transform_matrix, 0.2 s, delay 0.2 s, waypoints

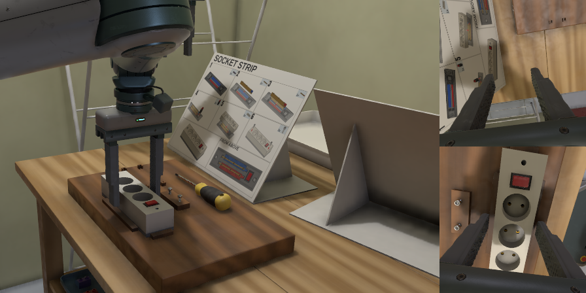R 527 -130 73, 0 0 -100, -99 -14 0, 72. L 720 163 293, 0 0 -100, -99 -12 0, 56. Base. Camera 276 -952 463, 44 84 -32, 89 -45 5
right matrix: 0.142 -0.990 -0.001 0.527 -0.990 -0.142 0.001 -0.130 -0.002 0.001 -1.000 0.073; gripper: 0.072
left matrix: 0.116 -0.993 0.004 0.720 -0.993 -0.116 0.000 0.163 0.000 -0.004 -1.000 0.293; gripper: 0.056
base: 0.000 0.000 0.000

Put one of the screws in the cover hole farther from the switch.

right matrix: 0.142 -0.990 0.004 0.554 -0.990 -0.142 -0.004 -0.120 0.004 -0.003 -1.000 0.123
left matrix: 0.116 -0.993 0.004 0.720 -0.993 -0.116 -0.001 0.162 0.001 -0.004 -1.000 0.294
base: 0.000 0.000 -0.001
